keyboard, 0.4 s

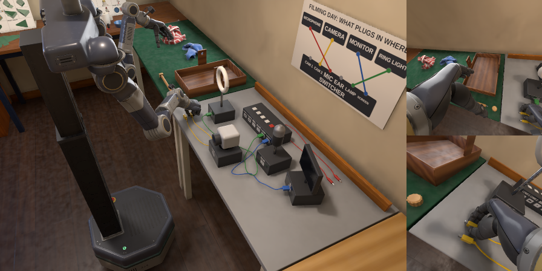R -81 992 1297, -12 97 22, 86 0 51, 7, tips 15 34 125, 24 57 126, 6 56 126, -10 40 66, -21 39 60. L -212 650 1487, 36 91 -21, -51 0 -86, 96, tips 15 12 123, 21 -106 124, 4 -106 125, -13 -107 122, -28 -104 102. Base. Camera 1011, -1 67 75, 100 1 0

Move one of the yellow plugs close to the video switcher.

R> r23 x7 thumb 4 25 -17 index -3 -14 -8 middle -1 -14 -9 ring 0 0 -5 little 1 0 -3
